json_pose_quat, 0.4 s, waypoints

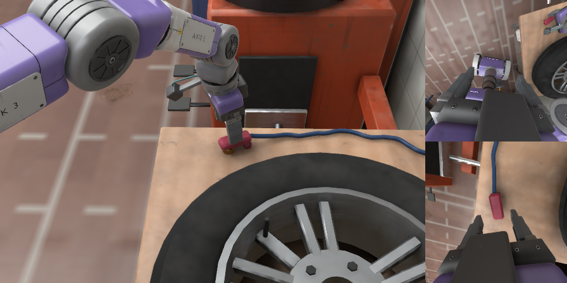R 632 -293 77, 15 -6 -99, -66 -75 -6, 63. L 430 -2 453, 0 0 -100, 0 -100 0, 94. Camera 30 -586 735, 60 33 -73, 46 -89 -3
{"right": {"position": [0.632, -0.293, 0.077], "rotation": [0.000, -0.931, 0.355, -0.081], "gripper": 0.063}, "left": {"position": [0.430, -0.002, 0.453], "rotation": [0.000, 1.000, 0.000, 0.000], "gripper": 0.094}}

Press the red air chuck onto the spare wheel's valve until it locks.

{"right": {"position": [0.632, -0.293, 0.053]}}
